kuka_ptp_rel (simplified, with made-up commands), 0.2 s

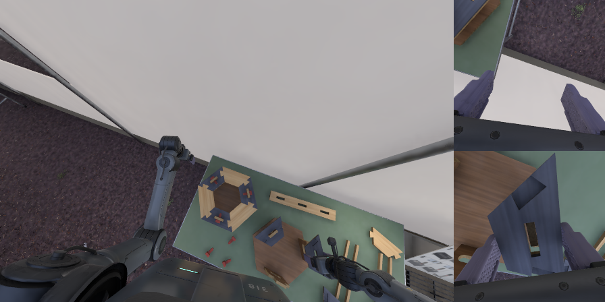R joints 28 89 -108 118 -11 -28 -99, 87 -439 952, -1 0 -100, 26 -97 0, 81. L joints -3 1 4 104 6 -100 -10, 410 284 1011, 0 0 -100, 0 100 0, 94. Torso joints 683. Base. Camera 214 11 1789, 35 7 -93, 19 -98 0

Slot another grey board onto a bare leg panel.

R: PTP_REL {A1 -0.17, A2 -0.53, A3 -0.08, A4 -0.55, A5 0.28, A6 0.05, A7 0.02}
R: GRIP(67.8)
